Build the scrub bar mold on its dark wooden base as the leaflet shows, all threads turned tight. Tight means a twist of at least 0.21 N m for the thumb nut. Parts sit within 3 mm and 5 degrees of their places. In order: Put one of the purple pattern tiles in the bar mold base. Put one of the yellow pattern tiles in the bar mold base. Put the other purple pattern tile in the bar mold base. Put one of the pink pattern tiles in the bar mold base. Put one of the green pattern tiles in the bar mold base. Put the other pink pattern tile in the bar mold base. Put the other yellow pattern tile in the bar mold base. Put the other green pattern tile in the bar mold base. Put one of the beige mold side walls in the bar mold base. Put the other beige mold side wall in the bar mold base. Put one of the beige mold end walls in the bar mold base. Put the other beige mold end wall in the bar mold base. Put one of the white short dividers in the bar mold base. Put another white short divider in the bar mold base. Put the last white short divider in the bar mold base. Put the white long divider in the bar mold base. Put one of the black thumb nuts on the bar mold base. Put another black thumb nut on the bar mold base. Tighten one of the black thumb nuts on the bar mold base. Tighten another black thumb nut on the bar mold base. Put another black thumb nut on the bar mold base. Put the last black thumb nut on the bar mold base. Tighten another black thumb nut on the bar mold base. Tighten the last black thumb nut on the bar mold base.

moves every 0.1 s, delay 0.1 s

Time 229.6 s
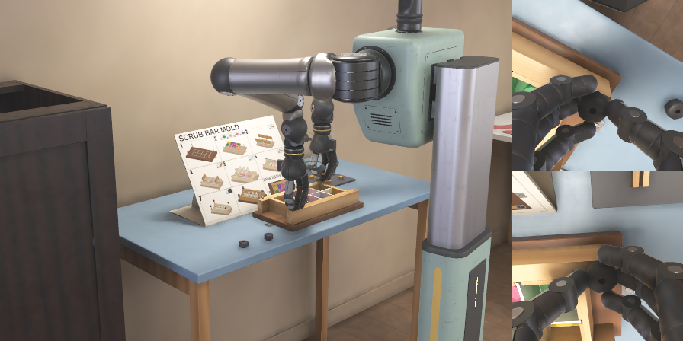C517 R554686843502600499587499550021t500484644i523509644m500522647r477509644e616576855 L524686772500600501440501420021t500516643i523491643m500478647r477493643e481580724

R502499501500557500500t500504498i500504501m500493498r500504501 L501499501500556500500t500491497i500497501m500512497r500497501
R502499500500556500500t500503499i500504501r500504501 L501499501500555500500t500492498i500497501m500511498
R502499500500556500500t500502499m500494499 L501499500500555499500t500493498i500497501r500497501e506485508
R502499500500556501500t500505499i500501501m500492499r500501501 L502499500500555499500t500493498m500511497
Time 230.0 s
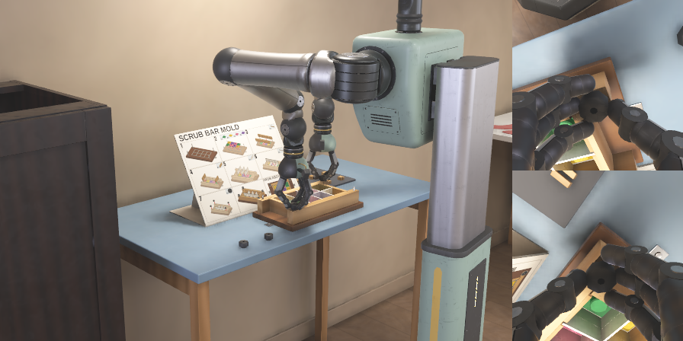C517 R554686844500600498595499468022t500482645i523513645m500522647r477513645e618579856 L524686772501600500401501490022t500518644i523488644m500478647r477490644e483573727

R501499499500556501500t500507498i500499500m500492498r500499500 L502500500500555500500t500494498i500498501m500509498r500498501
R502499499500557500500e502506500 L502500500500556500500i500498501m500508498r500498501e508485510
R502499499500556500500 L502500499500556499500t500495498m500507498
R501499499500556500500t500506498m500493498 L502500499500555499500i500498500r500498500
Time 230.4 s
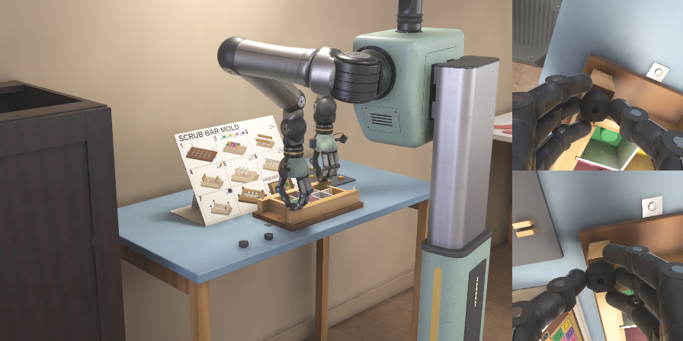C517 R555686844499600499539499408021t500482645i523513646m500521647r477513645e621582856 L524686773501600499425501566022t500518645i523486646m500479647r477488645e486566731

R501499499500557500500t500504498i500501500m500494498r500501500 L502500499501555500500t500496498e511484510
R502499498500556500500t500503499e501504500 L502500498501555500500r500499500
R501499498500557500500 L502500498500556500500t500493498i500501500m500509498r500501500e507493507
R501499498500557500500t500504499m500492498 L502500498500556499500t500489496i500503499m500510497r500503499
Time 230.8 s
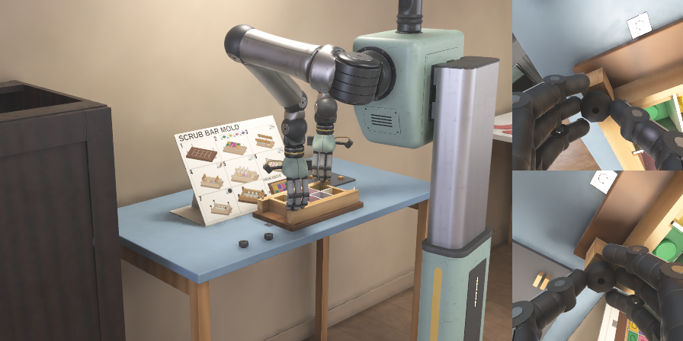C517 R555686844498600500458500409022t500482645i523514646m500522647r477514645e622585856 L524686773500600499498501600022t500519644i523484645m500479647r477487645e490560734

R500499498500556500500t500505499i500499500m500491498 L502500498500555499500t500486495i500504499m500511497r500504499e502499502
R501499498500556501500r500499500 L502500498500555500500t500488495e501500501
R500499498500556501500 L501500497500555500500t500489497i500501500r500501500e498505499
R500499498500557500500m500493498e493500499 L501500497500555500500t500491497m500510497
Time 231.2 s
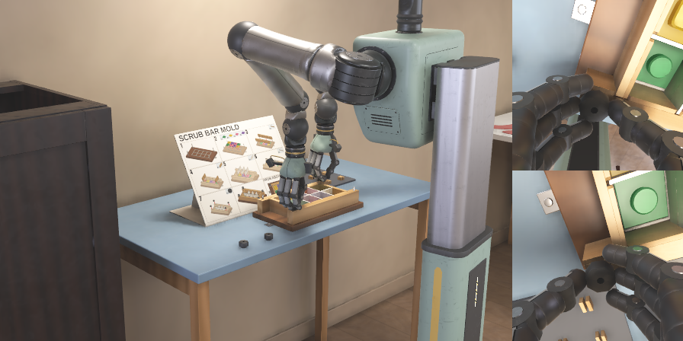C517 R555686844499600501408499461022t500482645i523513646m500522647r477514645e623587855 L525686773500600499565501576021t500517644i523487645m500478647r477490644e491560735

R500499498500557500500t500503499i500501500m500493498r500501500e493497500 L500500497500555499500t500493497i500499500r500499500e498501499
R500499498500556500500t500502499m500494498 L500500496500555499500t500495498i500498500m500509497r500498500
R499499498500557500500i500502501m500495499r500502501 L500500496500556499500t500496499i500497501m500509498r500497501
R499499499500553500500t500502500 L500500497500552500500i500498501m500510497r500498501
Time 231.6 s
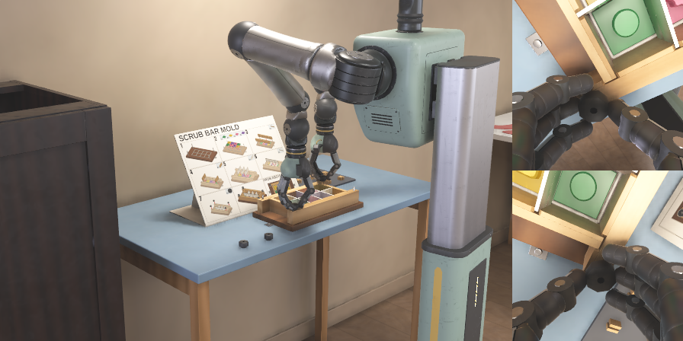C517 R555686843500600502410500543022t500482645i523513646m500522647r477514645e621587855 L525686773499600500600501504022t500517644i523487645m500478647r477489644e491559735

R500499499500533500500t500503499m500494498 L500500497500533500500t500493498i500501500m500511497r500500501
R501499499500512500500t500504499 Li500501500r500501500
Rm500495499
Rt500503499 L500500498500500500500t500494498m500509498
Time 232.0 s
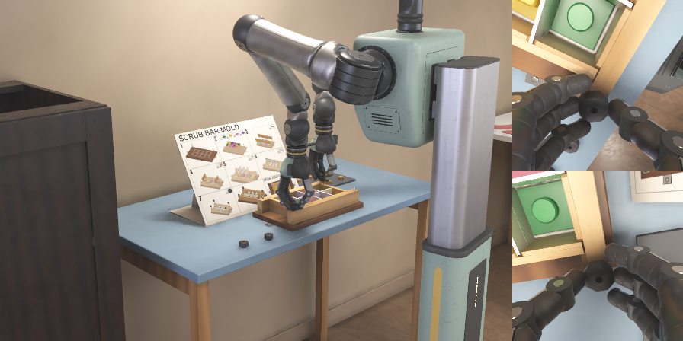C517 R555686843501600501442500582022t500481645i523515646m500521647r477515646e621590855 L525686773499600500589501455022t500517644i523486645m500478647r477488646e494555737

Rt500502499m500497499 Lt500496499m500507499r500499500
R501499499501498500500t500501500m500499500 L500500498500498500500t500499500m500502500r500499500
R500499499501497500500t500499500m500500499 L500500498500497500500t500501500m500500499
R500499499500496500500i500501500m500501500r500501500 L500500498500496500500i500499500m500500499
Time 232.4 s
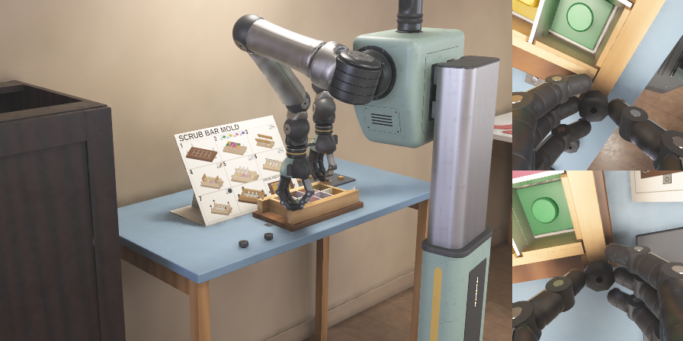C517 R555686843502600502441499581023t500480646i523515646m500522647r477515646e621590855 L525686772499600500590501456023t500518645i523486645m500477648r477488645e494556737

R500499499500493500500t500499500i500502500r500502500e497497500 L499500499500492500500t500501500i500498500m500500499r500499500
R501499499500474500500t500499500m500501500 L500499500500474500500t500501500m500499500r500498500
R501499498500454500500t500497500i500504500m500503500r500504500 L500499500500455500500t500503500i500496500m500497500r500496500
R501499499500446500500t500493500i500508500m500506500r500508500e499493501 L500499500500447501500t500507500i500492501m500494500r500491501
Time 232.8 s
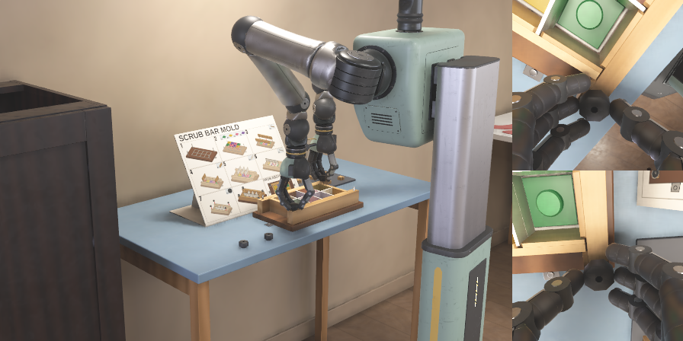C517 R556687843501600502421500561026t500479646i523517646m500523647r477517646e621588855 L525686773499600499599501483026t500519645i523484645m500476647r477486645e491559735

R500499499500444500500t500494499i500508500m500506499 L500499500500445501500i500492501m500496500r500490501
R500499500500443500500t500496499m500504499 L500499500501444501500t500505500m500499500
R501499499500443500500m500501500 L500500500500444501500m500502500
R500498500501442500500m500498500r500501500e500492501 L500500500500444500500i500498500m500503500r500498500
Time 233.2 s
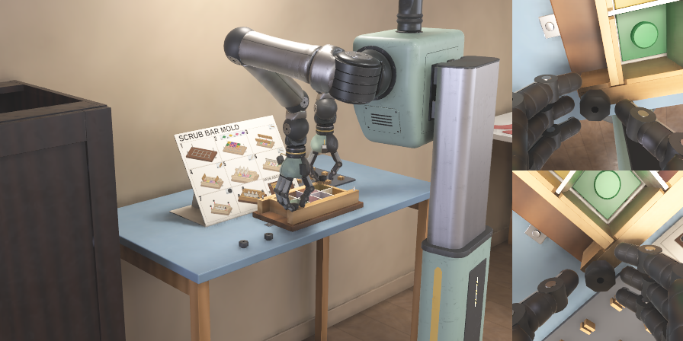C517 R555687844500600501400500493037t500473645i523524646m500528646r477524646e622586855 L525686773499600499585501552036t500525645i523477646m500472647r477477646e488564733

R500499500501442500500m500497500 L499499500500444500500
R499499499500443500500m500497500 L499499499500444501500
R499499499500443500500e496493500 L499499498500444501500e495515493
R500499500501443500500t500501500 L499499499500444500500
